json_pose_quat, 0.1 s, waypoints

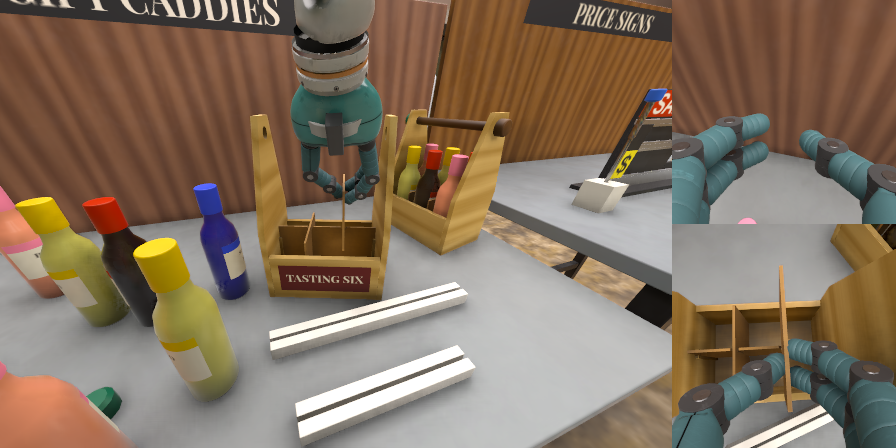R 470 -155 173, 43 -26 -87, -42 -91 6, 0, tips 0 -5 145, 12 9 146, -12 8 146. L 659 262 331, 91 9 -41, 10 -99 0, 22, tips 0 20 145, 12 -19 147, -12 -19 146. Base. Head -22 29. Camera 192 -34 283, 81 -33 -48, -37 -93 0
{"right": {"position": [0.470, -0.155, 0.173], "rotation": [0.084, 0.946, -0.199, 0.244], "gripper": 0.000, "thumb": [0.000, -0.005, 0.145], "index": [0.012, 0.009, 0.146], "middle": [-0.012, 0.008, 0.146]}, "left": {"position": [0.659, 0.262, 0.331], "rotation": [0.027, -0.837, -0.044, -0.544], "gripper": 0.022, "thumb": [0.000, 0.020, 0.145], "index": [0.012, -0.019, 0.147], "middle": [-0.012, -0.019, 0.146]}, "base": [0.000, 0.000, 0.000], "head": [-0.381, 0.500]}

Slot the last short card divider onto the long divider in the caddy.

{"right": {"position": [0.473, -0.157, 0.164], "rotation": [0.084, 0.946, -0.200, 0.242], "thumb": [0.000, 0.013, 0.135], "index": [0.012, -0.006, 0.139], "middle": [-0.012, -0.008, 0.139]}, "left": {"rotation": [0.024, -0.838, -0.041, -0.544]}, "head": [-0.378, 0.498]}
